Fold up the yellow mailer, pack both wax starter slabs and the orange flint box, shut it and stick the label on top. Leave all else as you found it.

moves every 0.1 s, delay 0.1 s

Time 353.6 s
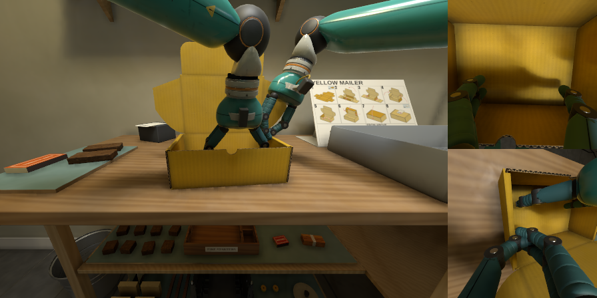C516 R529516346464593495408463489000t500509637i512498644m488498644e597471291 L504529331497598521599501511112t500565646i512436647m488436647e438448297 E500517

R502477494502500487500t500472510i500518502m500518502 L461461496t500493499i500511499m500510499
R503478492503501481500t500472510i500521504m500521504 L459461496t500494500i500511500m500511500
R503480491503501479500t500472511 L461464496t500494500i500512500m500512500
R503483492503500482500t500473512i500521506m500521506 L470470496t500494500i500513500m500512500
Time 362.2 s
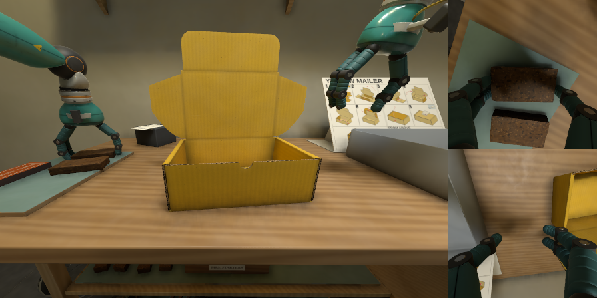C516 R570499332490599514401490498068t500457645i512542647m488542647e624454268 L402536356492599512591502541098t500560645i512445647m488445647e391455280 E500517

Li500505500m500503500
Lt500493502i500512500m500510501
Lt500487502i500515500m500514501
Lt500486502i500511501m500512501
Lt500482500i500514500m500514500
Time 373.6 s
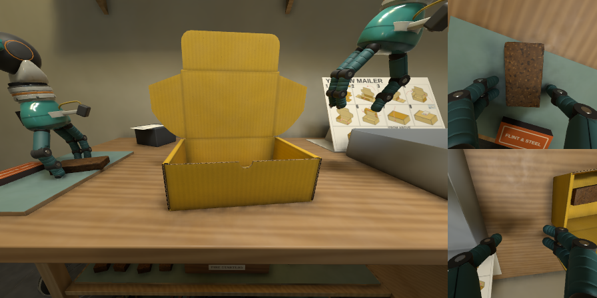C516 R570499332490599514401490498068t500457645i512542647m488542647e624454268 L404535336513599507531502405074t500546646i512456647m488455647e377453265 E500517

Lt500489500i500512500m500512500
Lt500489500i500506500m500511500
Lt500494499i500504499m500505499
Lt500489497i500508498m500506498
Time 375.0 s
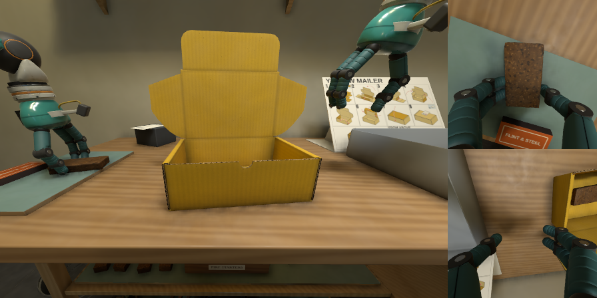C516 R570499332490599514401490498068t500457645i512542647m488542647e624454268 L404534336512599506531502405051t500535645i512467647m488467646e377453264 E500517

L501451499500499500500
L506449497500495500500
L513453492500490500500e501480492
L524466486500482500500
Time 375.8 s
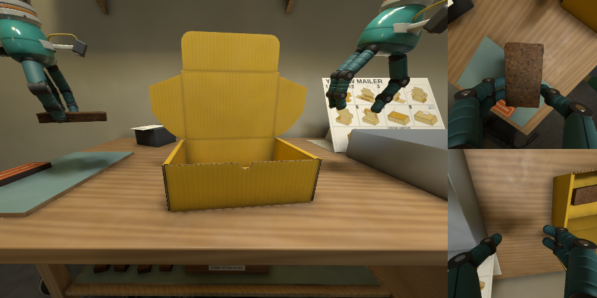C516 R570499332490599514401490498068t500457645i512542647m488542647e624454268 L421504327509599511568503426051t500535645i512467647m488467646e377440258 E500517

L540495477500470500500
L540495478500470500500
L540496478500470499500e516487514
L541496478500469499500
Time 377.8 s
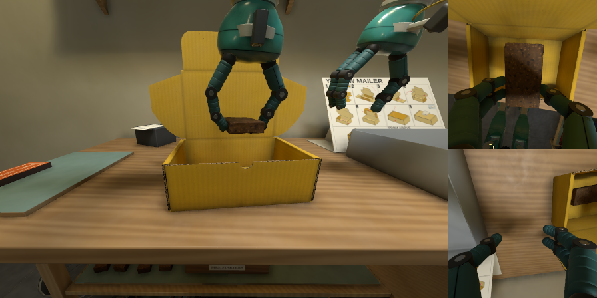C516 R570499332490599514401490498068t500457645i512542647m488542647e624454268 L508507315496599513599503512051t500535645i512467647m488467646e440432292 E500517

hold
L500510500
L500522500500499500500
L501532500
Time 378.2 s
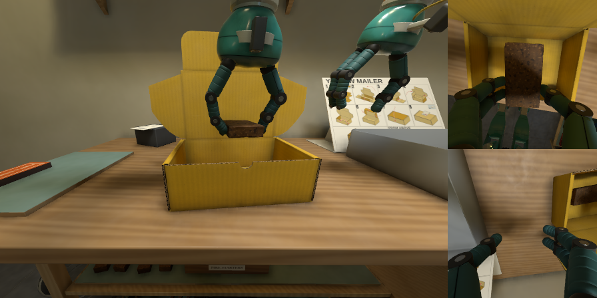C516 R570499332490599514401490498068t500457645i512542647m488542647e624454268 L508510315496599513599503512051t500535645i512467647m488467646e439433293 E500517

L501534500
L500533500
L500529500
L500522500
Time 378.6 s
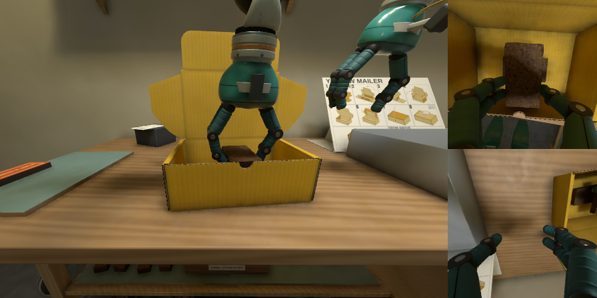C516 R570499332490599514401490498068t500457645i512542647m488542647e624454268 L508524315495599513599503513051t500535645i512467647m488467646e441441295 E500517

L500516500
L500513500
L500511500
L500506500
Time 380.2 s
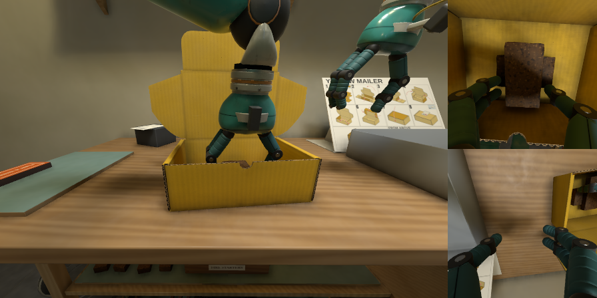C516 R570499332490599514401490498068t500457645i512542647m488542647e624454268 L508532315496599513599502513073t500547645i512457647m488456647e442446297 E500517

L500495500e502492498
L500484500t500497500e500488497
L500472500t500495500e497485496
L500464500e495481494
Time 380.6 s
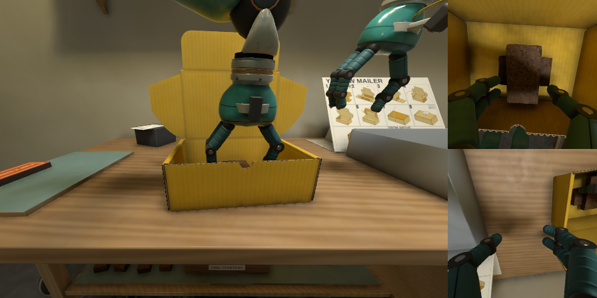C516 R570499332490599514401490498068t500457645i512542647m488542647e624454268 L508528315496599513599503513075t500549645i512456647m488456647e442443296 E500517

L500457500
L500456500
L499463499
L500470500
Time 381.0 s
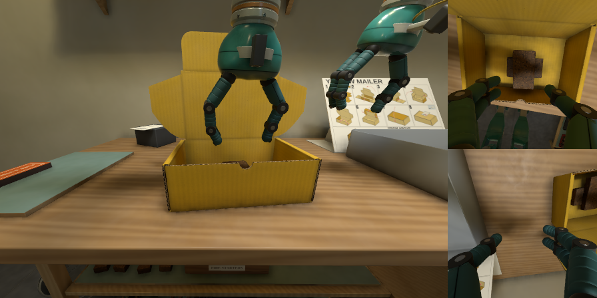C516 R570499332490599514401490498068t500457645i512542647m488542647e624454268 L508508315496599513599502513072t500546645i512456647m488456647e440433293 E500517

L493480499
L480490497499500500500
L463495495497500500500
L448496493496500500500
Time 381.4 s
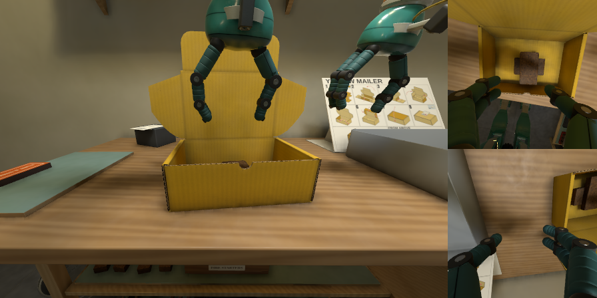C516 R570499332490599514401490498068t500457645i512542647m488542647e624454268 L500503314496599512599502513072t500546645i512456647m488456647e431431291 E500517

L438495492496500500500e443497483
L435495491495500500500e441498477
L434496493496500500500t500501500i500499500m500499500e442502473
L434499497496500500500e445506470
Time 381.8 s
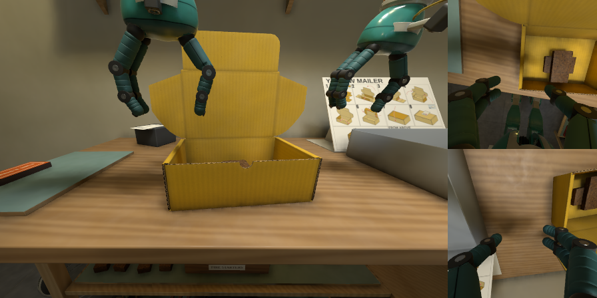C516 R570499332490599514401490498068t500457645i512542647m488542647e624454268 L476500310497600506599502513072t500546645i512456647m488456647e412429284 E500517

L433500501497501500500
L433504504m500499500
L435503508499501501500
L435505509499502501500e467511467
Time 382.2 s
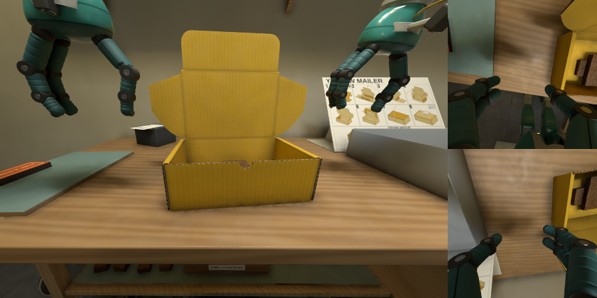C516 R570499332490599514401490498068t500457645i512542647m488542647e624454268 L447501311498600503599502512073t500546645i512456647m488456647e389434270 E500517

L435505510e473507467
L435505511500501501500
L435506510500502501500
L435505510500502500500
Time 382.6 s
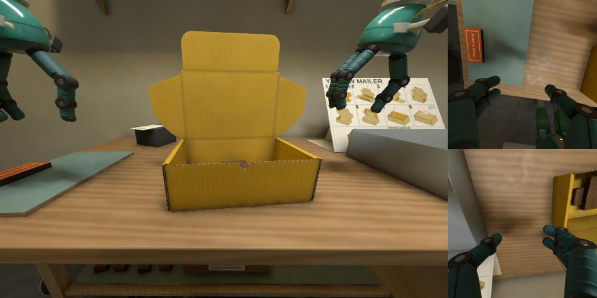C516 R570499332490599514401490498068t500457645i512542647m488542647e624454268 L419504315497600503600502509074t500546645i512456647m488455647e376438256 E500517

L435505510500502500500
L435506510
L444514509500501501500
L459528507
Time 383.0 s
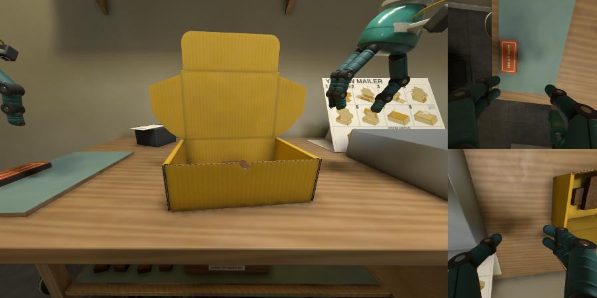C516 R570499332490599514401490498068t500457645i512542647m488542647e624454268 L388507319498600503600502507074t500546645i512456647m488455647e370443246 E500517

L475536505500501500500
L490534503e500505503
L499524501e501501503
L502510500501500501500
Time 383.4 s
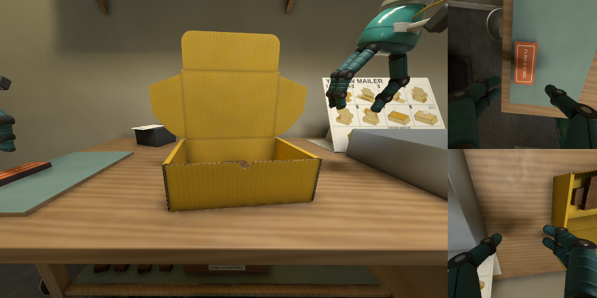C516 R570499332490599514401490498068t500457645i512542647m488542647e624454268 L381520320498600502600502506074t500546645i512456647m488455647e370445247 E500517

hold
hold
hold
L501510500
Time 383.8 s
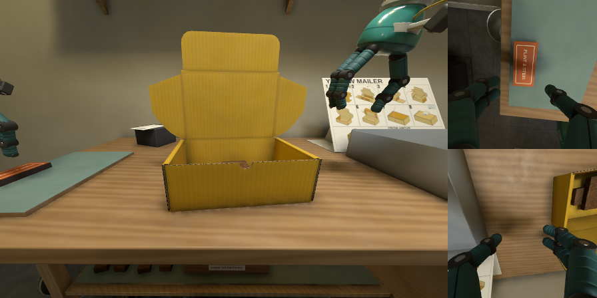C516 R570499332490599514401490498068t500457645i512542647m488542647e624454268 L381522320497600503600503506074t500546645i512456647m488455647e370445247 E500517

L501521500
L501525500
L501523500
L501521500
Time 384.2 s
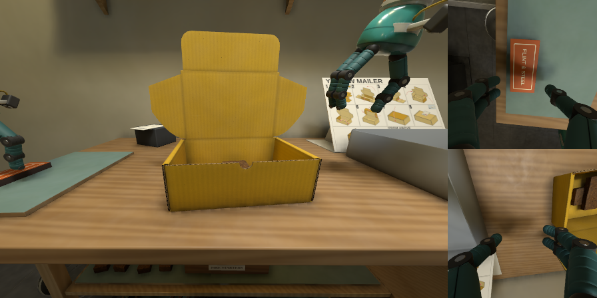C516 R570499332490599514401490498068t500457645i512542647m488542647e624454268 L382530320497600503600503506074t500546645i512456647m488455647e370447248 E500517

L500519500
L500511501
L500504500
hold
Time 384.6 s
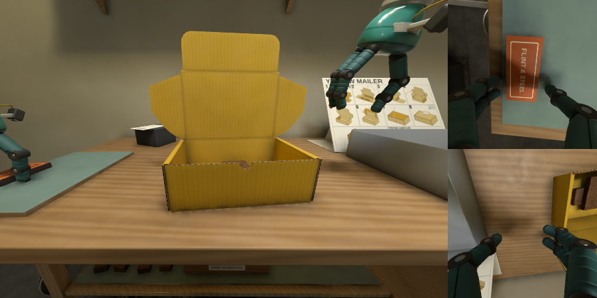C516 R570499332490599514401490498068t500457645i512542647m488542647e624454268 L382536320497600503600503506073t500546645i512456647m488455647e370449250 E500517

Lt500495501i500504500m500504500
Lt500487501i500511500m500512500
Lt500488500i500511500m500512500
Lt500488500i500512500m500512500
Lt500488500i500511500m500511500
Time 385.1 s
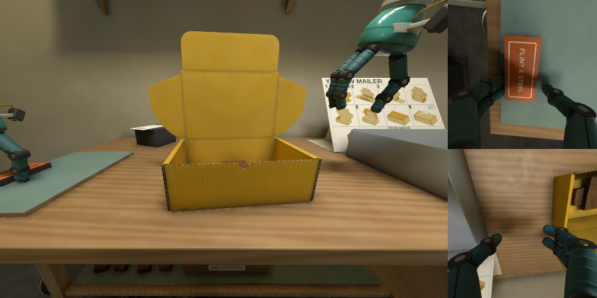C516 R570499332490599514401490498068t500457645i512542647m488542647e624454268 L382536320498600503600502506059t500540646i512464647m488464647e370449250 E500517

Lt500489500i500506500m500505500
Lt500499500i500501500m500505500
Lt500494498i500505498m500504499
Lt500488497i500510497m500508498
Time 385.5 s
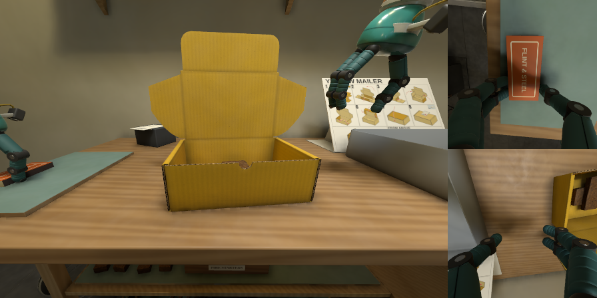C516 R570499332490599514401490498068t500457645i512542647m488542647e624454268 L382536320498600503600502506048t500535646i512470647m488471647e370449250 E500517

Lt500482496i500513497m500511497
hold
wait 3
L498488500
L498472499
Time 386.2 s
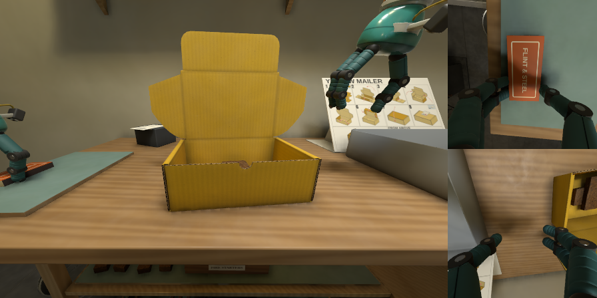C516 R570499332490599514401490498068t500457645i512542647m488542647e624454268 L382536320498600503600502506045t500535645i512472647m488473646e370449250 E500517

L500456500
L503449499
L513449497
L527456495
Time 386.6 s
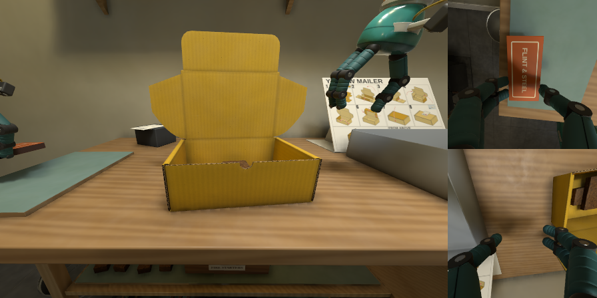C516 R570499332490599514401490498068t500457645i512542647m488542647e624454268 L382519320497600504600503506045t500534645i512472647m488473646e370445246 E500517

L544468493500499500500e506488505
L558481491500498500500
L565490490
L567494490499498500500
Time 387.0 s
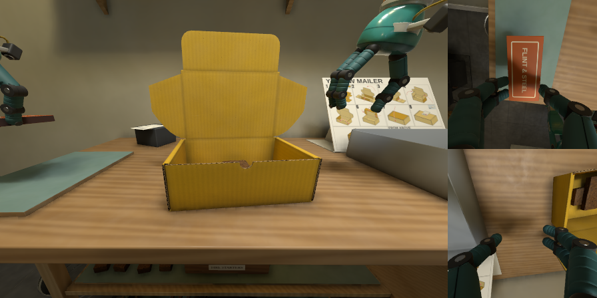C516 R570499332490599514401490498068t500457645i512542647m488542647e624454268 L404504317497600504600503508045t500534645i512472647m488473646e372440249 E500517

L567495490
L567495490500498500500e522488530
L567495490e526488532
L567495490500498499500e532486533
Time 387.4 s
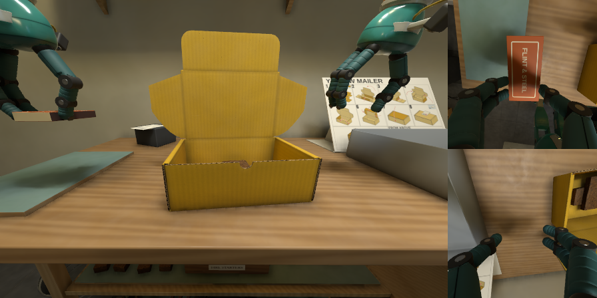C516 R570499332490599514400490498068t500457645i512542647m488542647e624454268 L429502313496600503599503510045t500534645i512472647m488473646e379437259 E500517

L566497491
L567497493500499500500
L566501496500499500500
L564504500e551495532
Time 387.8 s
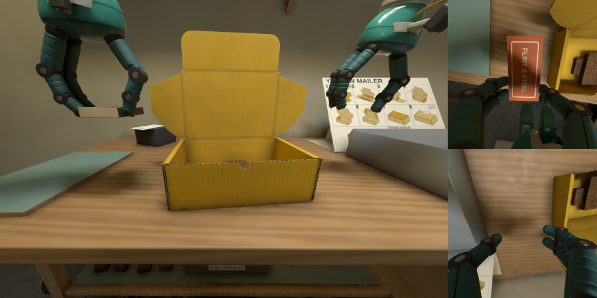C516 R570499332490599514400490498068t500457645i512542647m488542647e624454268 L459500310496600503599503512045t500534645i512472647m488473646e395432275 E500517

L563507503e554496528
L562509506
L562509507
L558510507
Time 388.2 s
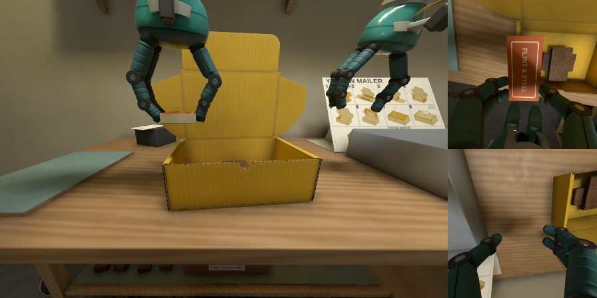C516 R570499332490599514400490498068t500457645i512542647m488542647e624454268 L486503311496600503599504513045t500534645i512472647m488473646e419431288 E500517

L547509506
L534506504
L518503502
hold
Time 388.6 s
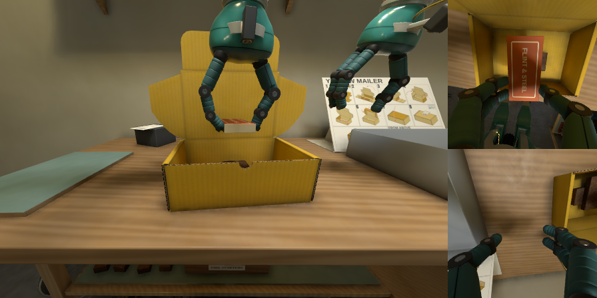C516 R570499332490599514400490498068t500457645i512542647m488542647e624454268 L508507314496600503599504513045t500534645i512472647m488473646e440435293 E500517

L500500500
L499500500500500499500
L500502500
L500512500
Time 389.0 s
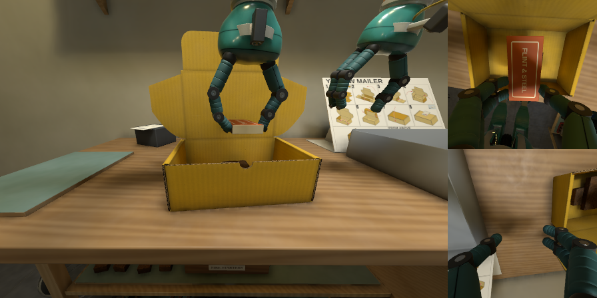C516 R570499332490599514401490498068t500457645i512542647m488542647e624454268 L508507314497600503599503513045t500534645i512472647m488473646e440435293 E500517

L501524500
L501532501501500499500e503511504
L501533501e502512504
L501526500
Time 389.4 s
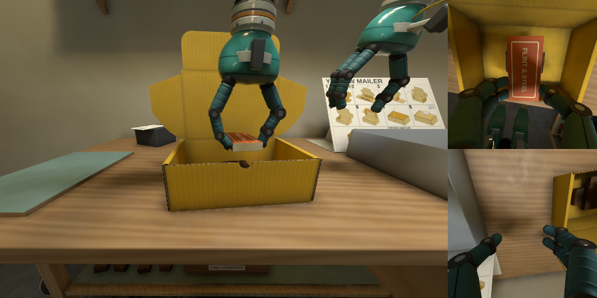C516 R570499332490599514401490498068t500457645i512542647m488542647e624454268 L509516314497600503599502513045t500534645i512472647m488473646e440439295 E500517

L501520500
L501514501
L500513500
L500508500
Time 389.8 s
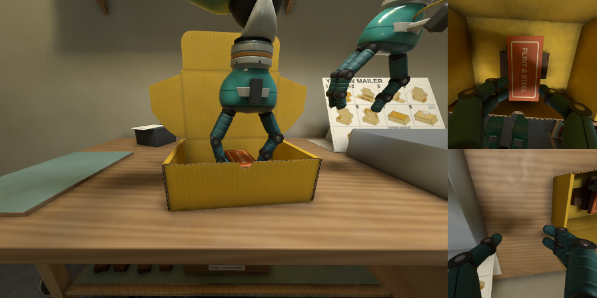C516 R570499332490599514401490498068t500457645i512542647m488542647e624454268 L509526314498600503599502513045t500534645i512472647m488473646e441444296 E500517

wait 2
L500500500t500488498i500510498m500508498
Lt500496499i500503499m500503499
Lt500501500i500499500m500499500
Lt500502500i500498500m500498500
Lt500503500i500497500m500497500
Lt500504500i500496500m500496500
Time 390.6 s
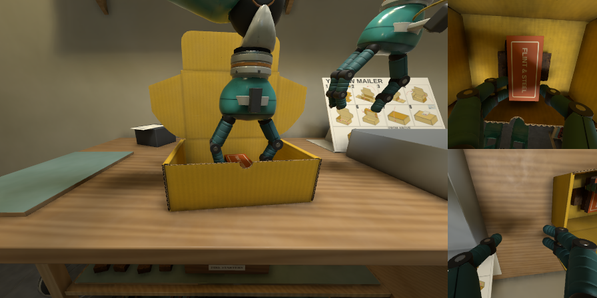C516 R570499332490599514401490498068t500457645i512542647m488542647e624454268 L509528314498600504599502513050t500537645i512469647m488470646e442445297 E500517

Lt500508500i500489500m500489500
Lt500505500
Lt500502500i500493500
hold
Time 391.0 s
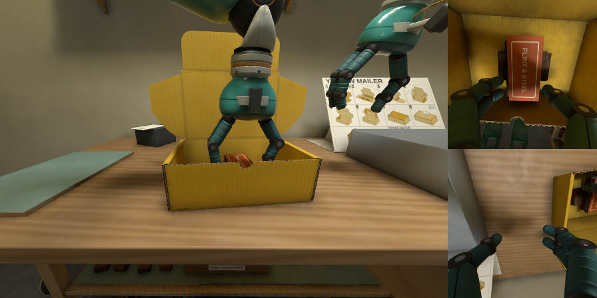C516 R570499332490599514401490498068t500457645i512542647m488542647e624454268 L509528314498600504599502513065t500543645i512460647m488461647e442445297 E500517

L500498500
L500487500
L500473499
L499460499
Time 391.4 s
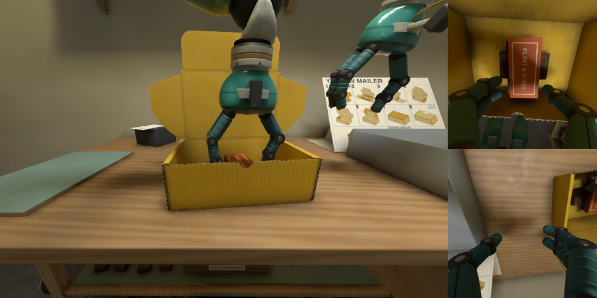C516 R570499332490599514401490498068t500457645i512542647m488542647e624454268 L509522314498600504599502513066t500542646i512459647m488460646e441442296 E500517

L499454500
L500458500
L500469500
L500483500
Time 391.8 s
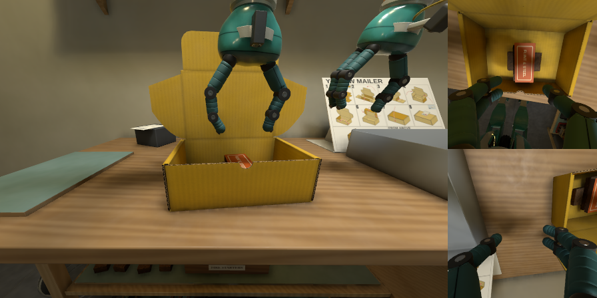C516 R570499332490599514401490498068t500457645i512542647m488542647e624454268 L509506314498600504599502513066t500542646i512459647m488459646e439435294 E500517

hold
hold
hold
B498498501
B492492505
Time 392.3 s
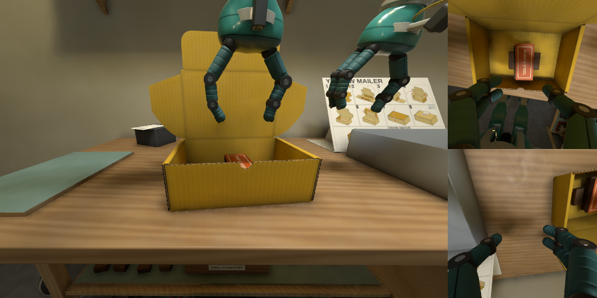C516 R570499332490599514400490498068t500457645i512542647m488542647e624454267 L509503314498600503599502513066t500542646i512459647m488459646e439433293 E500517

B484484511
B477477517
B473472520
B470469522
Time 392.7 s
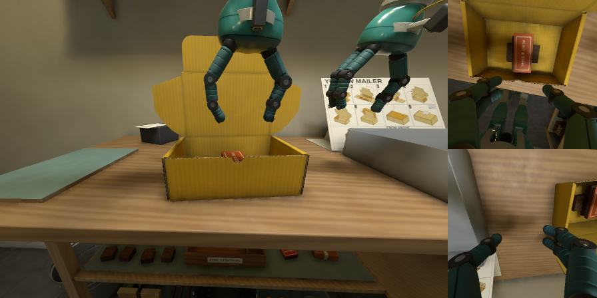C516 R570499332490599514400490498068t500457645i512542647m488542647e623454268 L509503314498600503599502513066t500542646i512459647m488459646e438433295 E500517

B470468522
L500500500 B472471520
B477476517
B484483512
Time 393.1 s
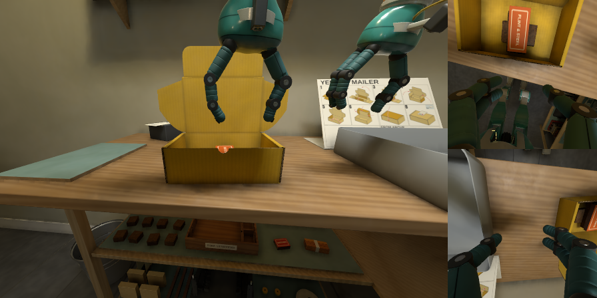C516 R570499332490599514401490498068t500457645i512542647m488542647e623454268 L509503314498600504599502513066t500542646i512459647m488459646e439433293 E500517

B492492506
hold
hold
hold
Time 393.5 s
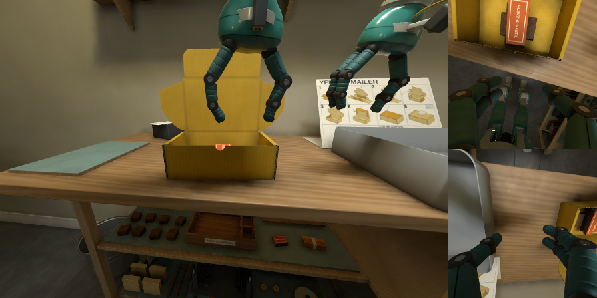C516 R570499332490599514401490498068t500457645i512542647m488542647e624454268 L509503314498600504599502513066t500542646i512459647m488459646e439433293 E500517

hold
hold
hold
hold
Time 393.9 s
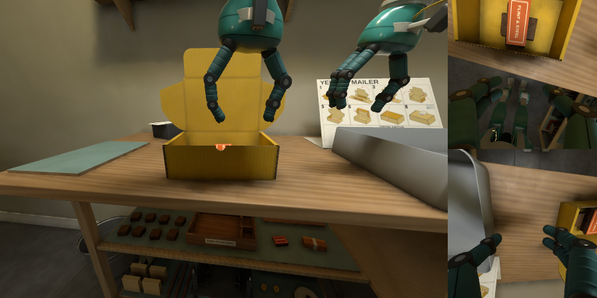C516 R570499332490599514401490498068t500457645i512542647m488542647e624454268 L509503314498600504599502513066t500542646i512459647m488459646e439433293 E500517

R497498504499502504500 L497501501501505500500t500495500i500505500m500505500
R494495508497505508500 L495501502502511500500t500488500i500512500m500512500
R491491514495508513500 L492502504503518499500t500488500i500512500m500512500
R487488519494510518500 L488503507503524499500t500488500i500512500m500512500
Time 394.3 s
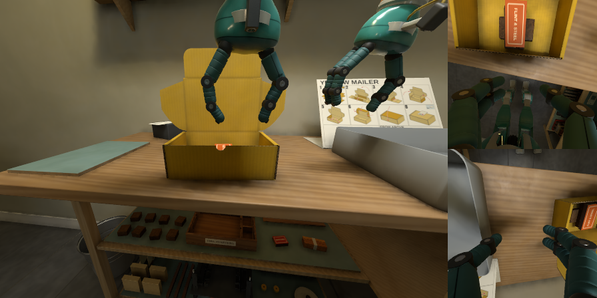C516 R567497335480597510402479506068t500457645i512542647m488542647e622455270 L507504315499600507600501497048t500533646i512468647m488468647e436434293 E500517

R484486523493513523500 L485504508504531499500t500498500i500502500m500501500
R481484526491515527500 L483504509505535499500t500491498i500508498m500507499
R480483528490517528500 L482504509506537499500t500496500i500504500m500503500
R479483529490517529500 L482504509506538499500t500495500i500505500m500505500e472505495
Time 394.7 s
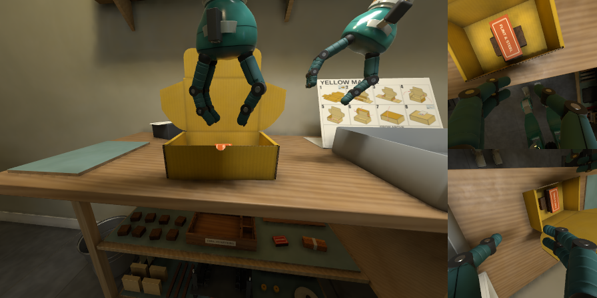C516 R560491344451587506417451527068t500457645i512542647m488542647e620458274 L501505318505599512590501456034t500526645i512475646m488474646e428437293 E500517

R479483529491517529500 L482504509506537499500t500499500i500501500m500501500e473505494
R479484528491517529500 L482504509506537499500t500487496i500510497m500510497
R479485527491517529500 L482505509505537499500t500499500i500502500m500502500
R479484527491516528500e495516504 L482504509505537499500t500495499i500505499m500504499
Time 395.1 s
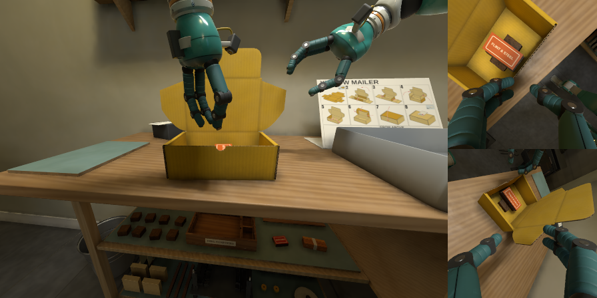C516 R550484357421560512454429553068t500457645i512542647m488542647e615465279 L493507322515598516553506415020t500518643i512481645m488481645e416440290 E500517

R482487523492514524500e496515504 L484504508505533500500t500505502i500497501m500498501
R485489519494512520500e497516502 L487503507505527500500i500498501m500498501
R490492514495509515500 L491502505503520499500
R493494509497506510500 L494501503502514500500
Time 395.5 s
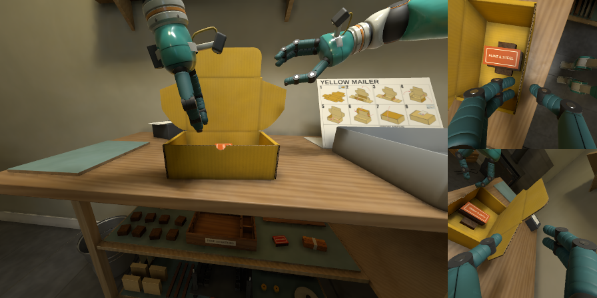C516 R542477366409533524491427567068t500457645i512542647m488542647e613471281 L487508325523596515511513401024t500521645i512480646m488480646e406445288 E500517

R496498505499503505500 L497501502501507500500
R498499501500501502500
hold
L500500500500500500500
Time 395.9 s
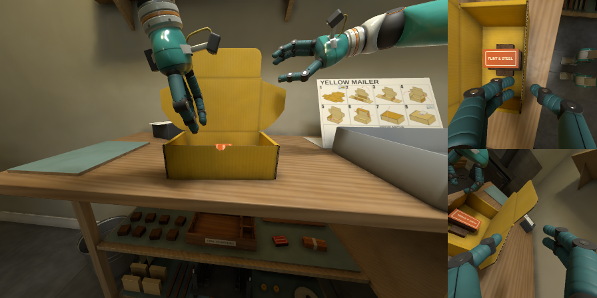C516 R541476368408528527499428569068t500457645i512542647m488542647e612474281 L486509326524596514501514401025t500522645i512479647m488479646e404446287 E500517

hold
L500502500
L500510500
L499518500
L499524501
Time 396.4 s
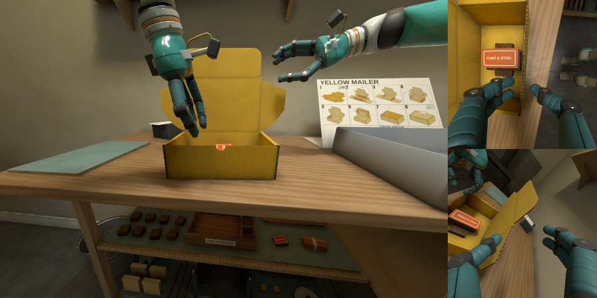C516 R541476368408528527498428569068t500457645i512542647m488542647e612474281 L486512326524596514501514401025t500522645i512479647m488479646e404447287 E500517

R499500500 L499526502
R492502500 L499525502
R484503500 L499521501t500496500i500504500m500504500
R479504500 L499512500i500505500
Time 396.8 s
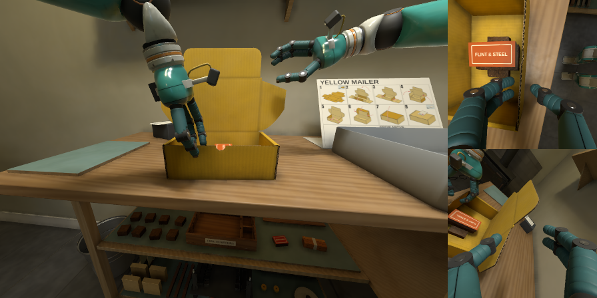C516 R537477368408528527498428569068t500457645i512542647m488542647e611475282 L485523326524596514501514401024t500521645i512480647m488480646e404454289 E500517

R478504501501500500500 Lt500495500i500505500m500505500
R478505501 L500500500t500495500i500505500m500505500
R478505500 Lt500496500i500505500m500505500
R480504500e494499505 Lt500495500i500505500m500505500
